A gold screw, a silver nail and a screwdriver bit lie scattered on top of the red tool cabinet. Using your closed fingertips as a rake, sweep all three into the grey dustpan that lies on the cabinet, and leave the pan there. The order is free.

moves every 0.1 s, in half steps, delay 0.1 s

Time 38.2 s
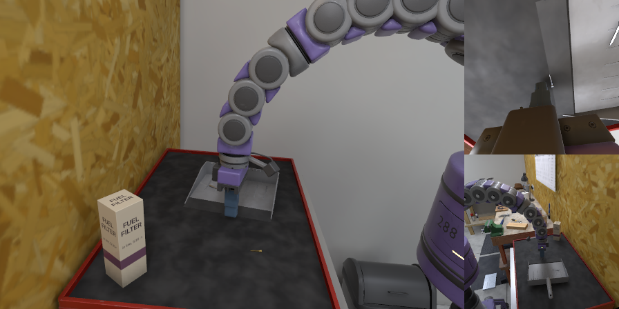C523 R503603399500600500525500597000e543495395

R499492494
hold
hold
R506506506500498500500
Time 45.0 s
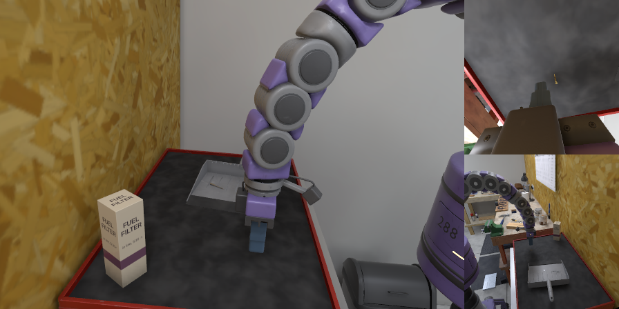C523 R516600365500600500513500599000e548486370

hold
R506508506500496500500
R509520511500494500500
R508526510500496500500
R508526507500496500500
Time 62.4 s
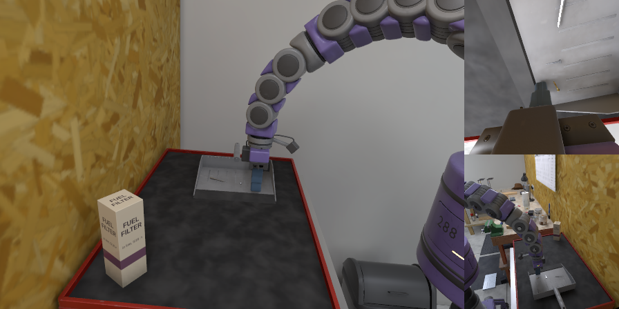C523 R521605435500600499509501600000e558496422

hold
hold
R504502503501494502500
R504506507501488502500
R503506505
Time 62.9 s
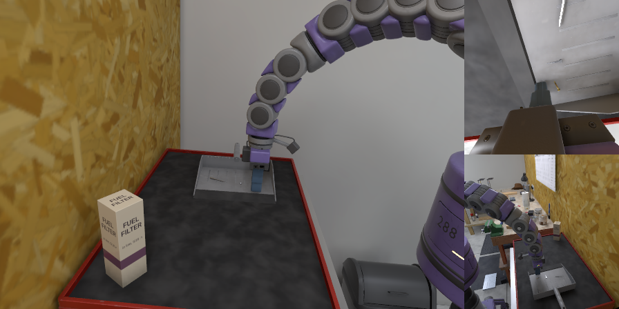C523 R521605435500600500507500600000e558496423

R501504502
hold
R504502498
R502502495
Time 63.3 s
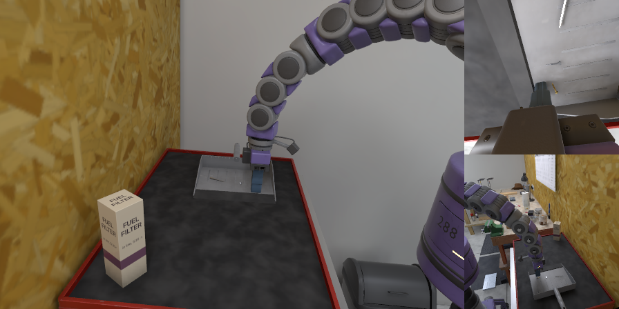C523 R521606436499600500504500600000e558497423

R502502492
R501502486500502500500
R500502479499504498500
R498502476499506498500e496508480
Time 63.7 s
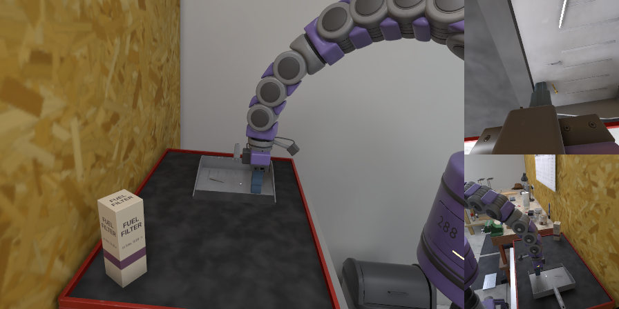C523 R521606434499600500505500600000e558497422

R499502473500508500500
R501502472502508499500
R501500472502506499500
R496500472500506500500
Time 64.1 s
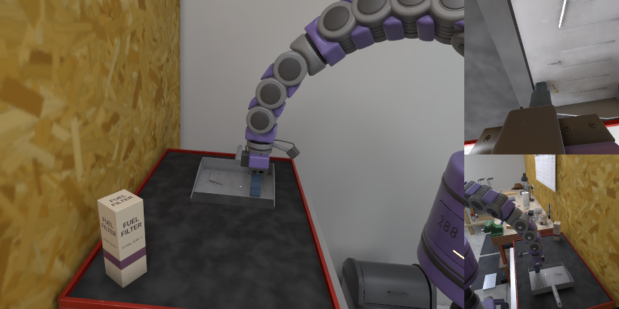C523 R520606429500600500510500599000e557497419

R496500472499506498500
R498500471499506498500
R498502471500508500500
R499502473500508500500
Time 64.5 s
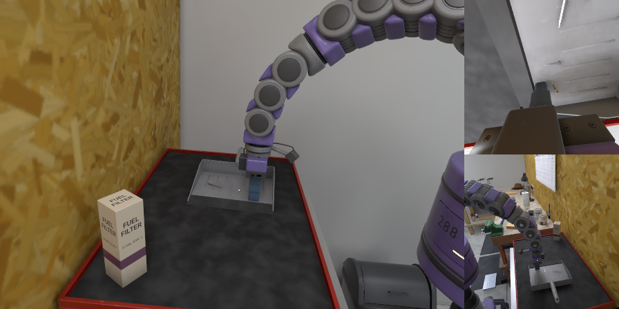C523 R519606423500600500515500599000e556497415

R499502473500506500500
R496502472500506500500
R496502472500508500500
R498502476
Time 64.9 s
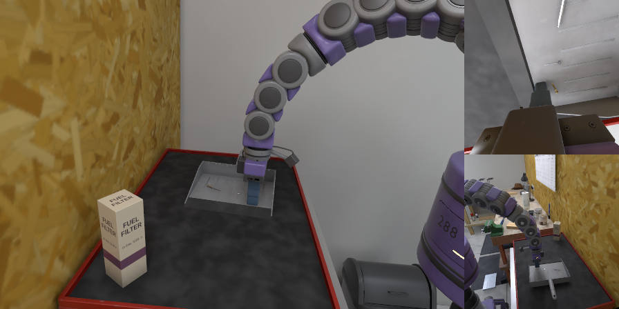C523 R518606418500600500520500598000e555496412

R500500479499504498500
R500500484499504498500
R500502488
hold
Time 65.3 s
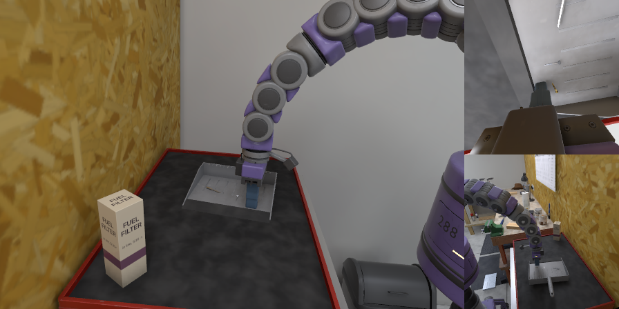C523 R517606415500600500523500597000e554496409

R504500495
R504494495
R503484496
R504470498
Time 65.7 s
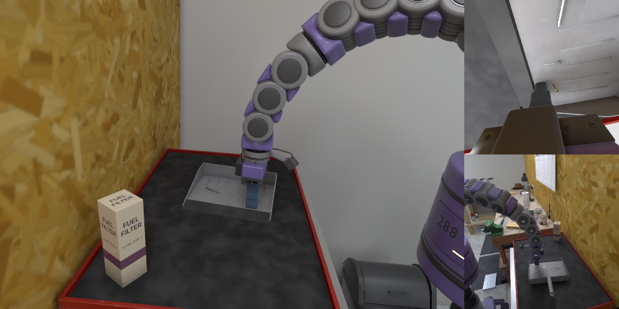C523 R517606414500600500523500597000e554496409

R504462498
R504464498
R504472498
R504482498
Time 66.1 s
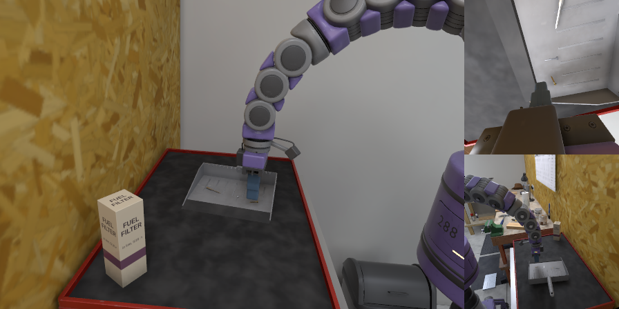C523 R517599414500600500523500597000e555490410

hold
R502496499
hold
R502496499501500502540
R504490498502500504540
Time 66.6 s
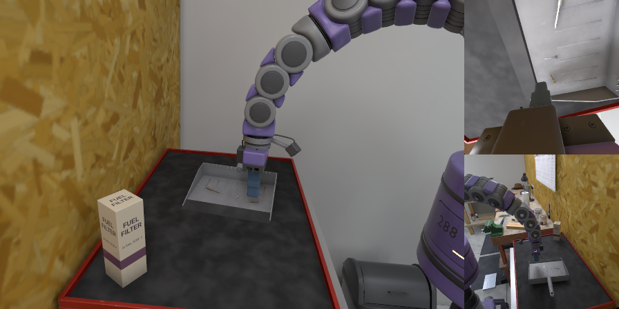C523 R517597414500600500523500597000e556489410

R504482498501500506540
R506470499502500512540
R508460498504502520540
R509450495506500524540
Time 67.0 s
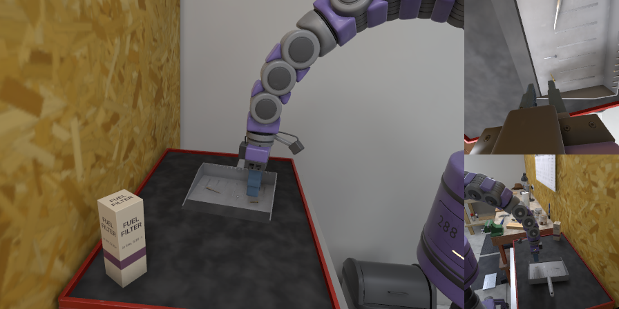C523 R518593414493600502523500597034e561482412

R508442498506500527540
R510442497507500528540
R510440497507500528537
R509442495507500528500
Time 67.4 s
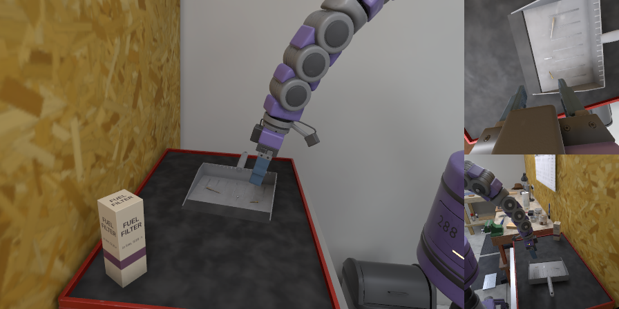C523 R519583414475597507523499597066e568472410

R509440495507500528500
R511442496507500528500
R510442497507500528500
R511450499505500525500
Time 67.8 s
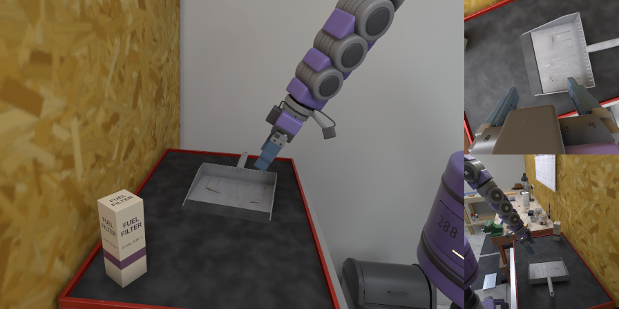C523 R521569413453587513523499597094e579460394

R504454500504500520500
R507468501503500514500e516496459
R504480500503500510500
R502488499
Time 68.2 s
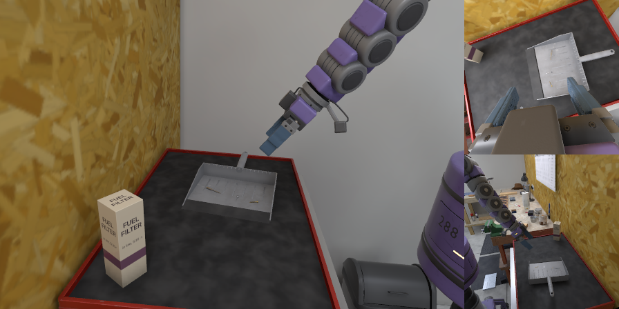C523 R522561413442580515524499597094e583458387

R500494500
hold
hold
hold
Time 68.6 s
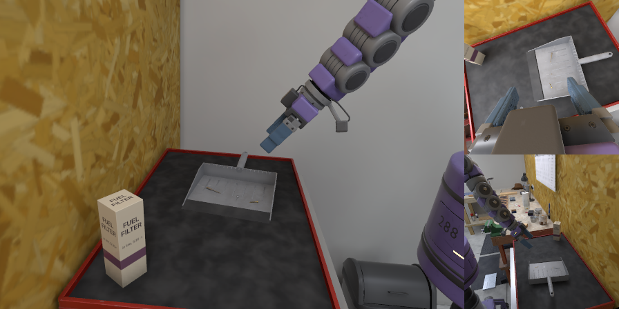C523 R522560413441579516524498597094e583458385

hold
hold
hold
hold
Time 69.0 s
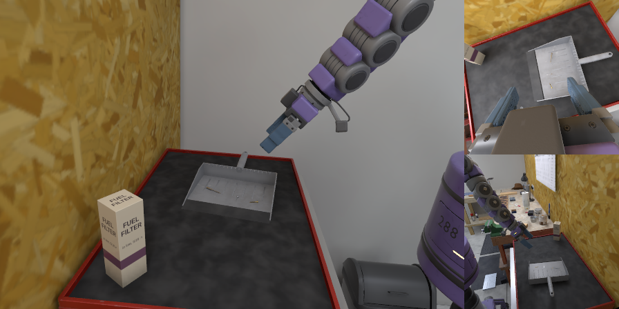C523 R522560413441579516523498597094e583458385

hold
hold
hold
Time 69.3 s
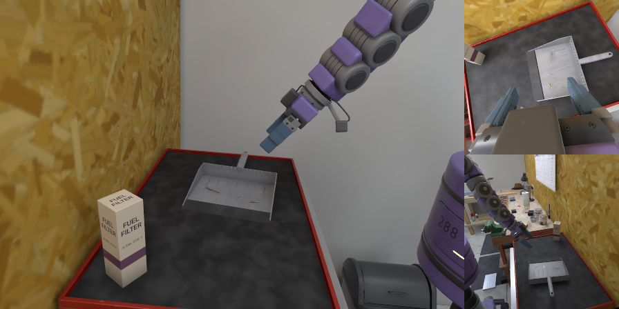C523 R522560413441579516523498597094e583458385

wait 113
R501496502
hold
hold
hold
hold
hold
hold
hold
hold
hold
hold
hold
hold
hold
hold
hold
hold
hold
hold
hold
hold
hold
hold
hold
hold
hold
hold
hold
hold
hold
hold
hold
hold
hold
done
